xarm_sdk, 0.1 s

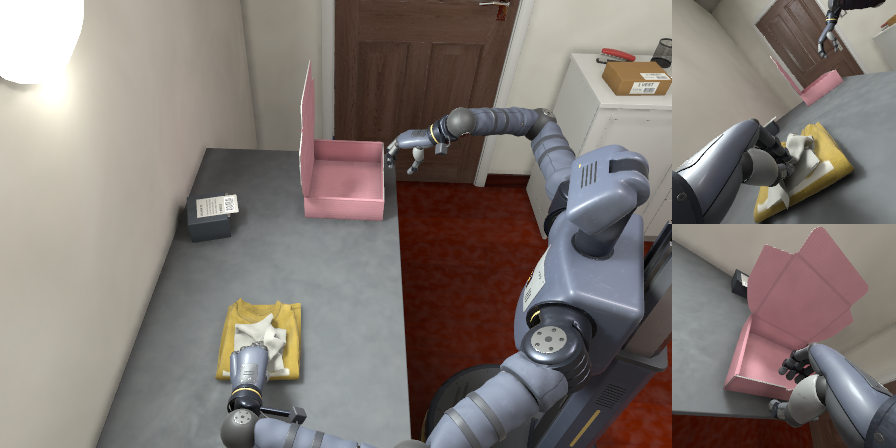R 524 -287 965, 17 0 -98, 98 1 17, 39, tips 15 20 124, 21 74 125, 4 74 125, -13 75 122, -28 76 109. L 627 358 862, 24 -53 -81, -33 74 -58, 0, tips 14 -38 125, 20 -52 126, 4 -50 125, -13 -47 122, -27 -49 109. Base. Camera 255 853 1879, 27 -66 -70, -92 -39 1
right.set_servo_cartesian([524.3, -286.9, 965.3, 170.1, -0.1, 90.5])
right.set_gripper_position(348)
right.move_thumb(14.6, 19.6, 124.3)
right.move_index(21.2, 73.9, 125.1)
right.move_middle(3.7, 74.0, 125.4)
right.move_ring(-12.6, 74.8, 121.5)
right.move_little(-28.0, 76.3, 109.4)
left.set_servo_cartesian([627.4, 358.4, 862.4, -144.4, 0.0, -155.9])
left.set_gripper_position(0)
left.move_thumb(14.4, -38.3, 125.5)
left.move_index(19.6, -51.5, 125.8)
left.move_middle(4.3, -49.5, 125.2)
left.move_ring(-12.5, -46.7, 122.1)
left.move_little(-27.2, -49.1, 109.1)
base.move(0.0, 0.0, 0.0)

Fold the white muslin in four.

right.set_servo_cartesian([524.3, -287.2, 965.1, 170.1, -0.1, 90.5])
right.set_gripper_position(347)
right.move_thumb(14.7, 19.6, 124.4)
right.move_index(21.1, 73.0, 125.1)
right.move_middle(3.7, 73.2, 125.3)
right.move_ring(-12.6, 74.7, 121.5)
right.move_little(-28.0, 76.5, 109.4)
left.set_servo_cartesian([626.3, 361.3, 854.3, -144.1, 0.0, -156.2])
left.move_thumb(16.7, -61.0, 116.9)
left.move_index(19.5, -38.0, 120.1)
left.move_middle(4.8, -44.9, 123.2)
left.move_ring(-12.5, -46.6, 122.1)
left.move_little(-27.1, -49.4, 109.0)
